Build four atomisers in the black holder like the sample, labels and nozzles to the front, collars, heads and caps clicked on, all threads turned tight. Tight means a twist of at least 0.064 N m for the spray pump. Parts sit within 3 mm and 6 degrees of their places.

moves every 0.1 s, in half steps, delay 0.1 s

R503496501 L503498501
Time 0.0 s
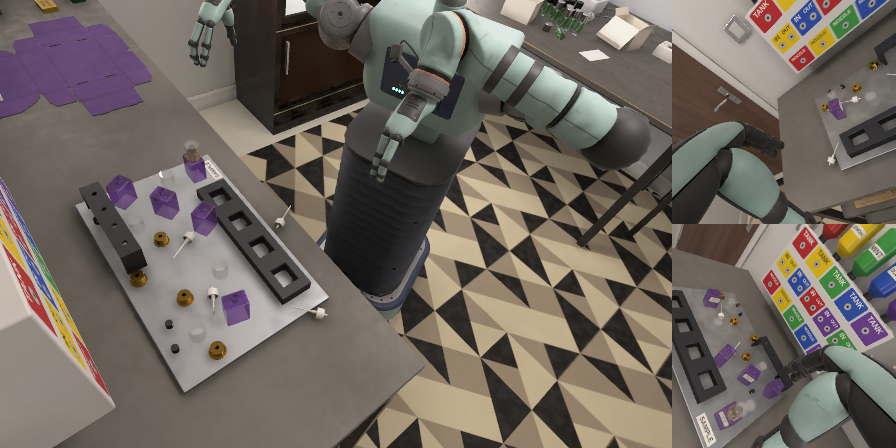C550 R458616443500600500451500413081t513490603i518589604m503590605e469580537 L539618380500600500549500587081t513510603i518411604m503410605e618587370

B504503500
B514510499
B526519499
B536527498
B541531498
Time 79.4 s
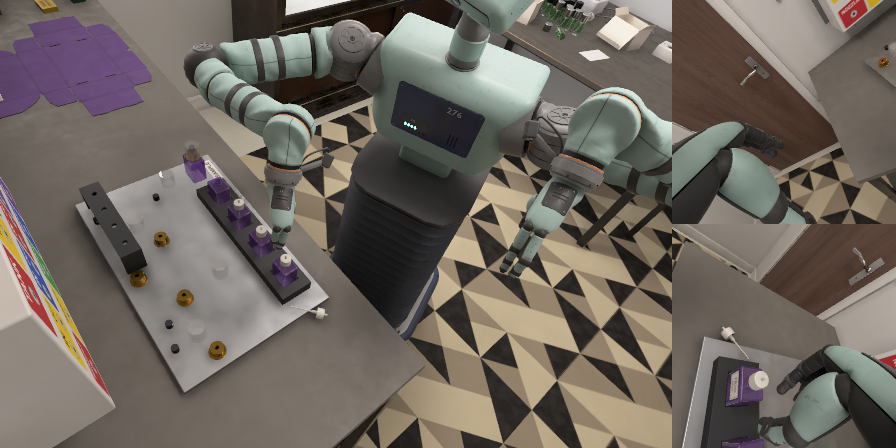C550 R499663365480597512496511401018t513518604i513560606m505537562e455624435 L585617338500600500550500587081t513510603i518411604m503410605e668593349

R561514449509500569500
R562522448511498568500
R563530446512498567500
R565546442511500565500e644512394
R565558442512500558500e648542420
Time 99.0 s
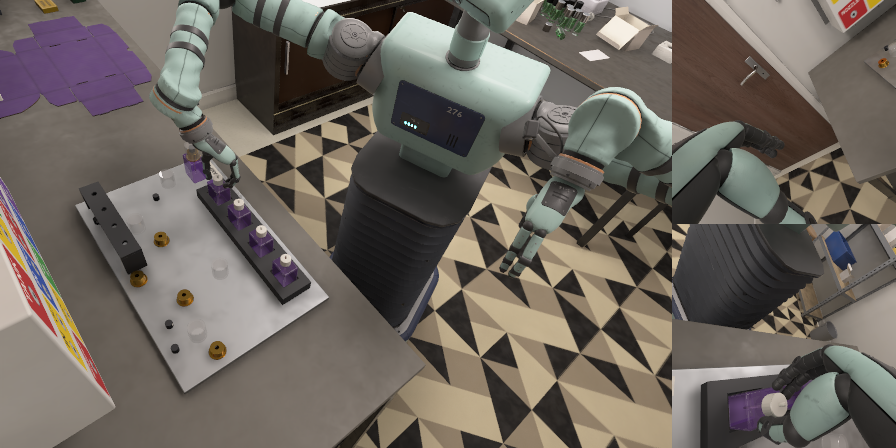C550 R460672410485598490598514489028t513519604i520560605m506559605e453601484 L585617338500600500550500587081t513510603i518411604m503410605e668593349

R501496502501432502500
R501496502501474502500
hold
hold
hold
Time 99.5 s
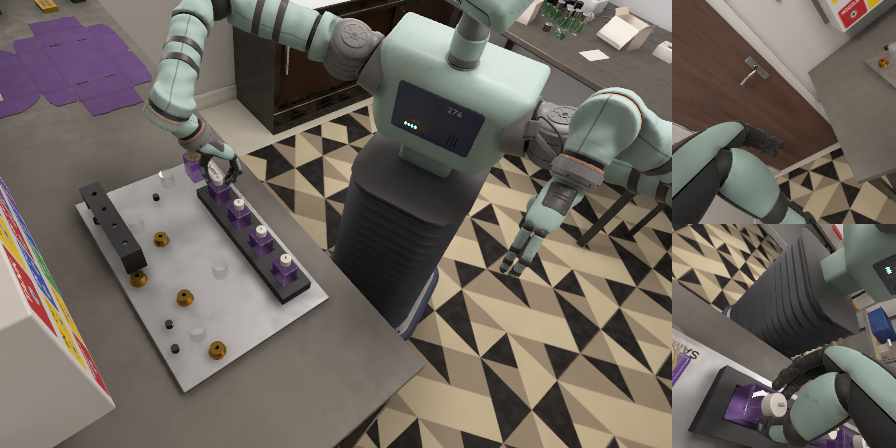C550 R460672410490598485595514529028t513519604i520560605m506559605e451604476 L585617338500600500550500587081t513510603i518411604m503410605e669593349

hold
Rt500505500i500495500m500495500
hold
Rt500505500i500495500m500495500
Rt500504500i500494500m500495500
Rt500499500i500494500m500495500
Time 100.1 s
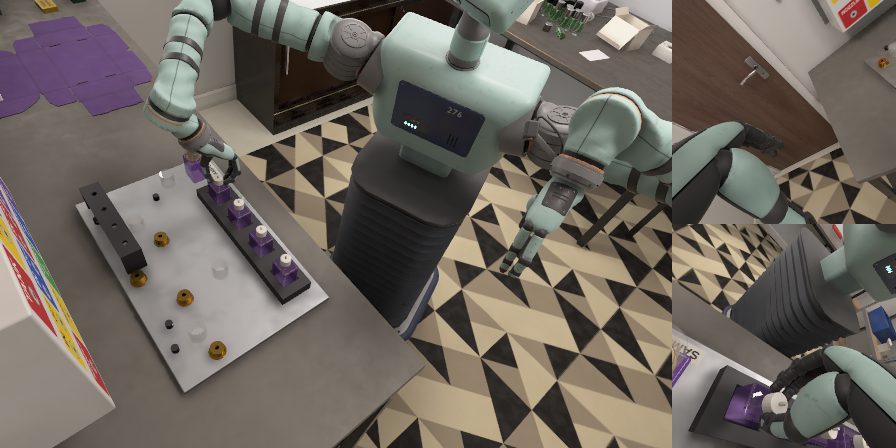C550 R460672410490598485595514529018t513524605i520554606m506554605e451604476 L585617338500600500550500587081t513510603i518411604m503410605e669593349

Rt500501500i500499500m500499500
Rt500507498i499498499m500498499
Rt501514496i499497498m499497498
Rt501515495i499494498m499494497
hold
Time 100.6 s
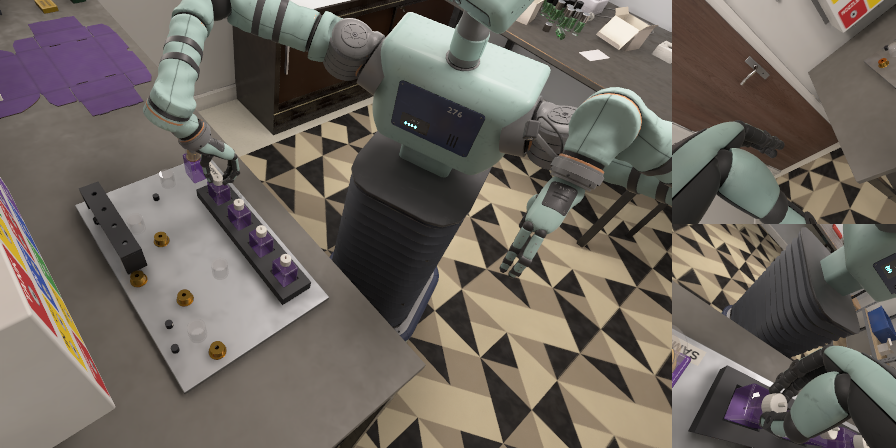C550 R460672410490598485595514529015t513525604i520553605m505553605e451604476 L585617338500600500550500587081t513510603i518411604m503410605e669593349

R503496501500522500500t501513497i499493498
R504496500500564500500
R504498500500596500500
R502498499500608500500
R502496499498610501500
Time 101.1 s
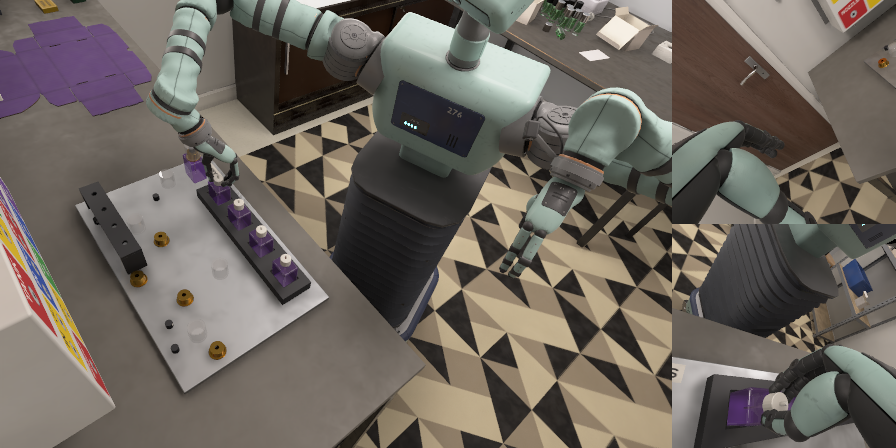C550 R460672410485598491598514488014t512525604i520552605m505552605e453603482 L585617338500600500550500587081t513510603i518411604m503410605e669593349

R501498497498610501500
R501496497500610500500
R501496497500608500500
R501496497498608501500
R499496498498606501500
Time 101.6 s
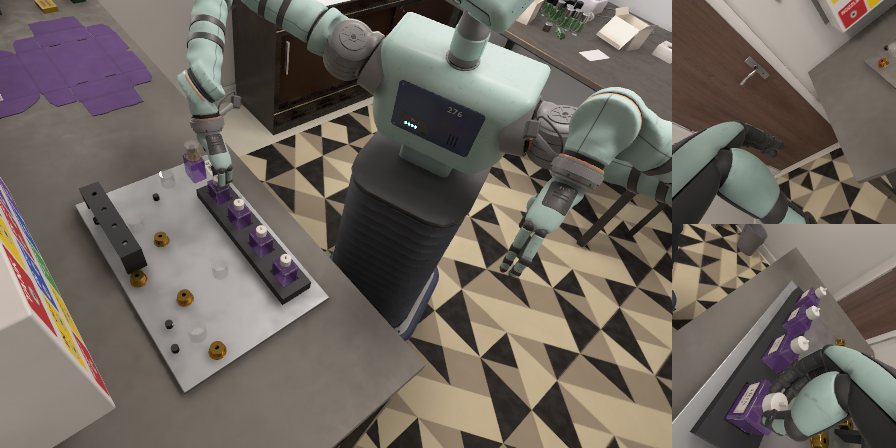C550 R460672410485598512530516406014t512526605i520552605m505552605e458597494 L585617338500600500550500587081t513510603i518411604m503410605e668593349

R497498499498606501500
R497496499498608501500
R497496499498610501500e480512456
R496496500498612501500
R497496502500612500500
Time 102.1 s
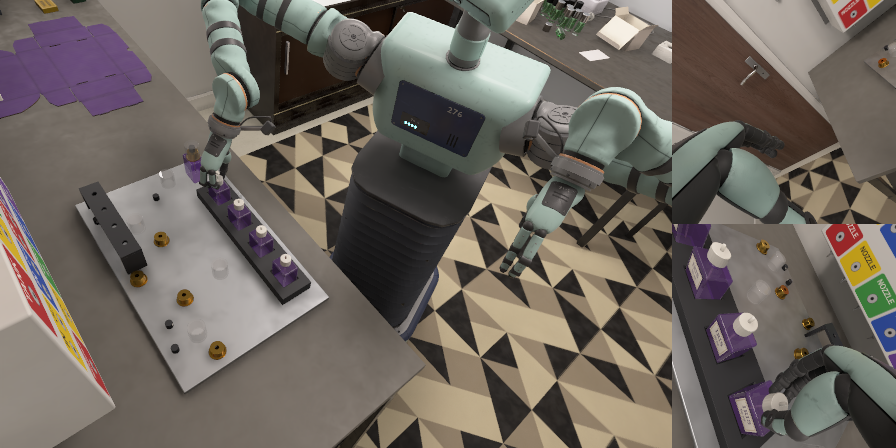C550 R460672410500598518444515418014t512526605i520552605m505552605e455599489 L585617338500600500550500587081t513510603i518411604m503410605e668593349

R498496504501610502500
R499496503501592502500
R501496502501550502500
hold
hold
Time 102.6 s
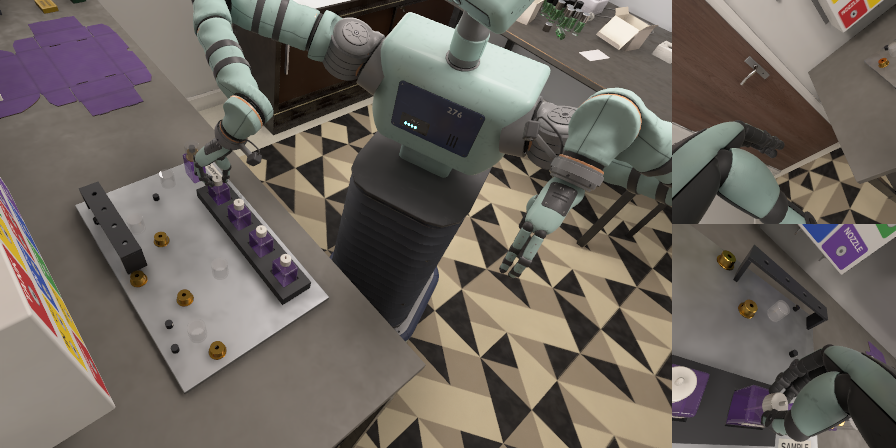C550 R459672410513598512402514488014t512526604i520552605m505552605e451602474 L585617338500600500550500587081t513510603i518411604m503410605e669593349

hold
Rt501508498i499496499m500496499
Rt500501500i500499500m500499500
R501496502500498500500t500499500i500501500m500501500
R501496502500490500500t500499500i500501500m500501500
R503496501500452500500t500499500i500502500m500502500
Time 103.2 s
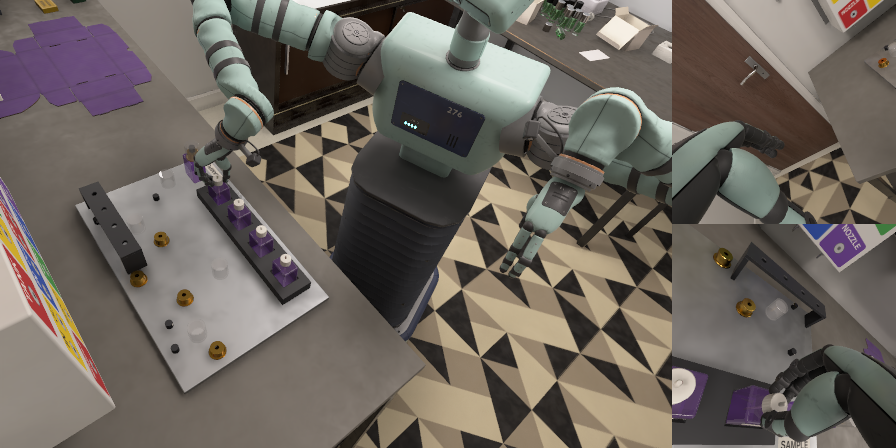C550 R459672410513598512402514487017t512524605i521553606m505553606e451602474 L585617338500600500550500587081t513510603i518411604m503410605e669593349

R504498500500414500500t500498500i500503500m500503500
R504498502500396500500t500495500i500505500m500506500
R504496502500390500500m500504500
R504496500500388500500t501497500
R504496500499390498500t501500500
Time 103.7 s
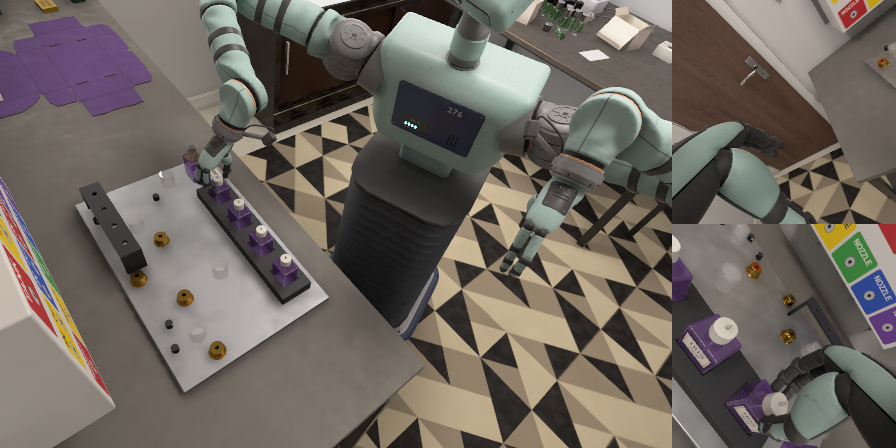C550 R460672410499598519445515418027t512519605i521558606m505559606e456599490 L585617338500600500550500587081t513510603i518411604m503410605e669593349

R504496502499392498500
R502496503497394499500
R502496503497394499500
R502498503500394500500
R502498503500392500500
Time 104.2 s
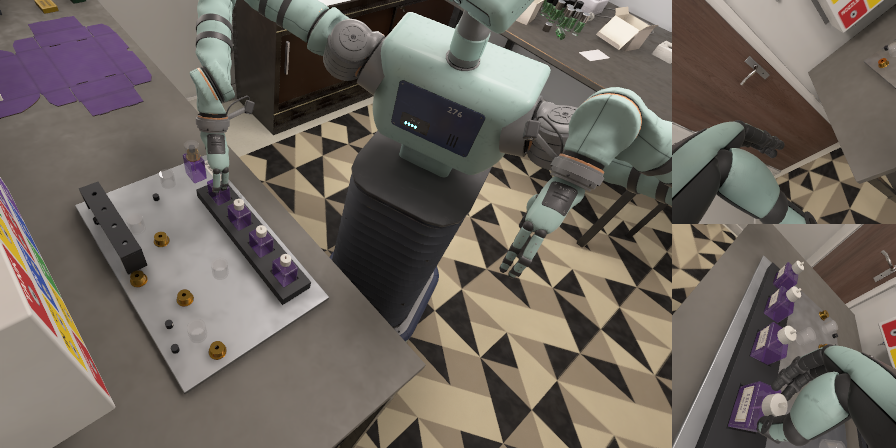C550 R460672410484598509541515410027t513519605i521559606m505559606e457598493 L585617338500600500550500587081t513510603i518411604m503410605e668593349

R502496503499390498500e481514458
R502496503499390498500
R502496503500390500500
R503498505500390500500
R500496504500396500500
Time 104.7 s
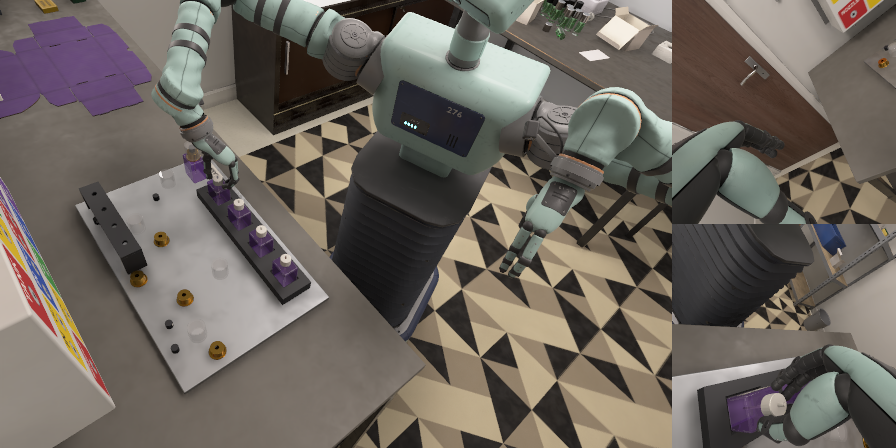C550 R460672410484598492597514479027t513520605i521559606m505559606e453602484 L585617338500600500550500587081t513510603i518411604m503410605e668593349

R499496503501432502500
hold
R502498503501496502500
hold
Rt500504500i499497500m500497500
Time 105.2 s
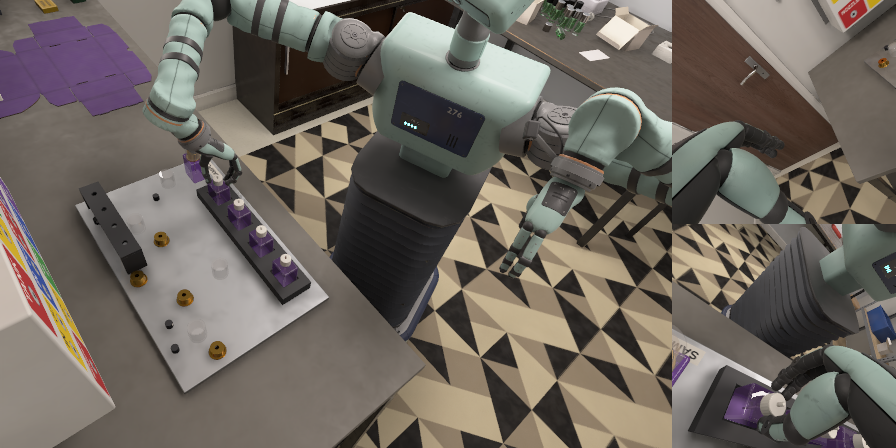C550 R460672410490598486595514529027t513520605i521559606m505559606e451604476 L585617338500600500550500587081t513510603i518411604m503410605e669593349

Rt500507500i499494500m500494500
Ri500494500
Rt500506500i500494500m501494500
R503496501t500500499i500498500m501494500
Rt500506498i499497499m500498499
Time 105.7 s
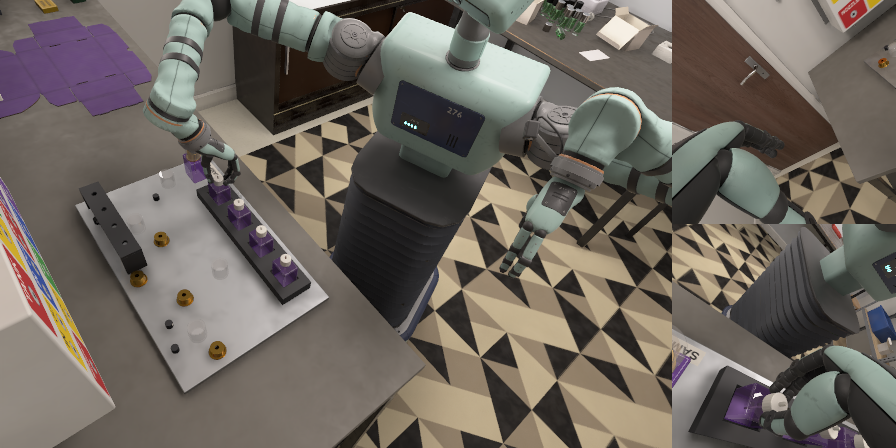C550 R460672410490598486595514529017t513524605i520553606m505553606e451604476 L585617338500600500550500587081t513510603i518411604m503410605e669593349

Rt501512496i499495498m499496497
Rt501514496
R501496502500504500500t501512497
R503496501500542500500
R504496500498584501500i499494498m500495498
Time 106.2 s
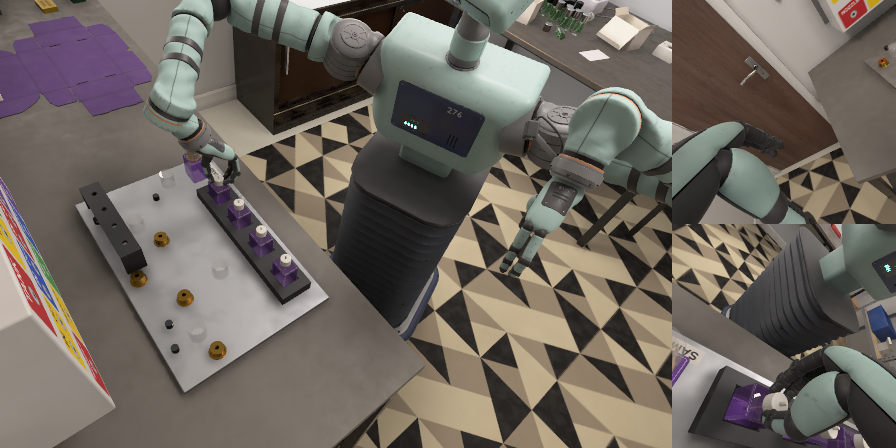C550 R460672410489598487596514523015t513526604i520553606m505553605e451604478 L585617338500600500550500587081t513510603i518411604m503410605e668593349

R503496501498604501500t501511497
R502496499500610500500t502513496i499493498m500494498
R501498497500610500500t502514496
R501496497498610501500
R501496497498608501500
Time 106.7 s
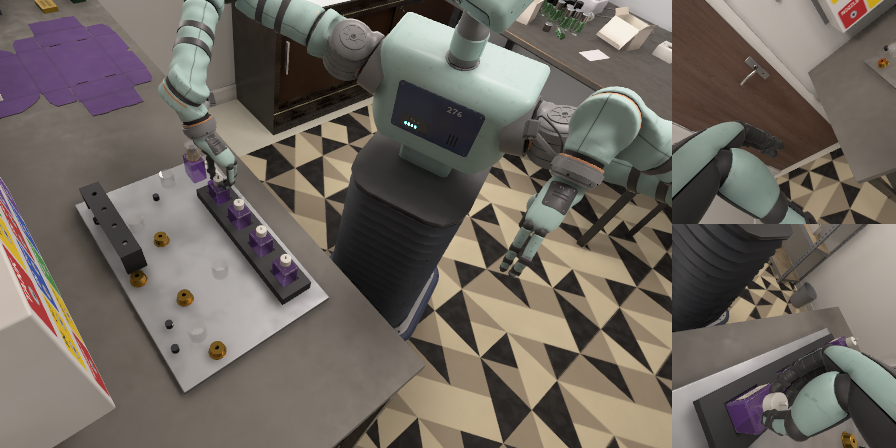C550 R460672410482598503572515433014t512526604i520553605m505553605e456599491 L585617338500600500550500587081t513510603i518411604m503410605e668593349

R501496497497608499500
R502496499497608499500
R500496500500606500500
R497496499500606500500
R496496498498610501500
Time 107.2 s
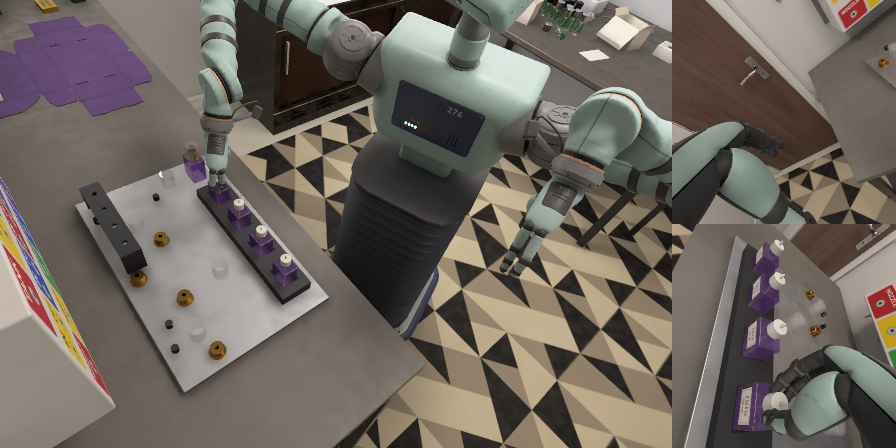C550 R460672410491598516491516402014t512526604i520553605m505553605e458598494 L585617338500600500550500587081t513510603i518411604m503410605e668593349

R497496499498612501500e478514448
R498496501499610503500
R497496502501610502500
R498496504501608502500
R500496504501574502500
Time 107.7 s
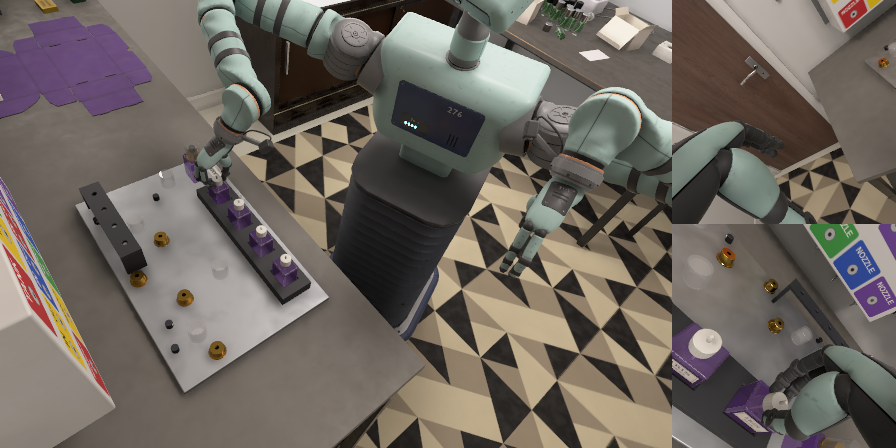C550 R459672410510598514407515466014t512527604i520553605m505553605e452602477 L585617338500600500550500587081t513510603i518411604m503410605e668593349

hold
R502496503502506499500
Rt503513496i498492498m500493497
hold
Rt503511497i499493498m500494498
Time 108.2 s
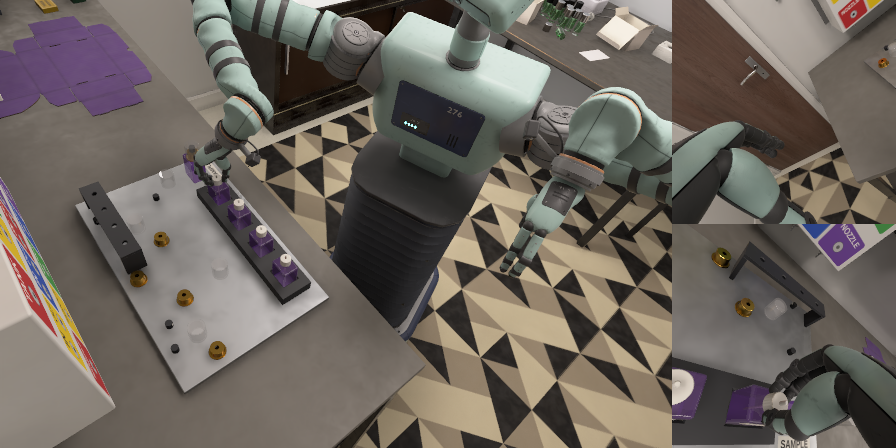C550 R459672410513598512402514488014t512526604i520553606m505553605e451602474 L585617338500600500550500587081t513510603i518411604m503410605e669593349

Rt501505499i500497499m500498499
R501498502500498500500t499500500i500501500m500501500
Rt499499500
R501496502500494500500t500499500i500502500m500502500
R503496501500462500500t500498500i500502500m500502500
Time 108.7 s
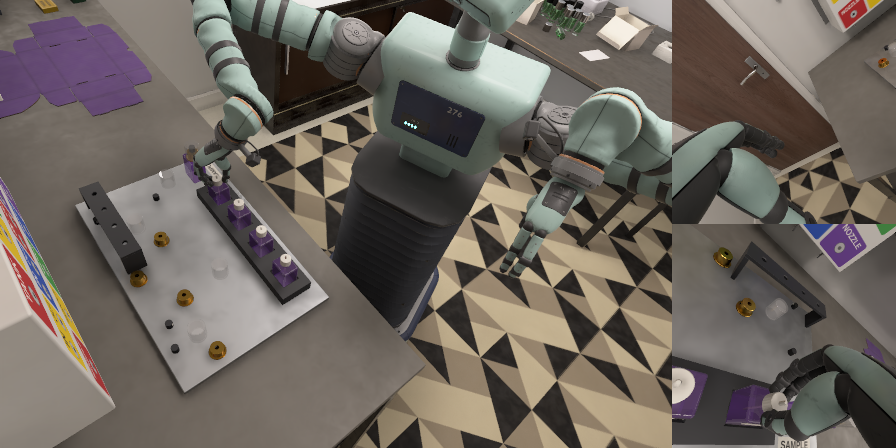C550 R459672410513598513402514487018t512524605i520554606m505555606e451602475 L585617338500600500550500587081t513510603i518411604m503410605e669593349

R504496500500420500500t500496500i500505500m500505500
R504496500500396500500t500494500
R505496501500390500500t500496500
R504498502500390500500
R504498502499390498500
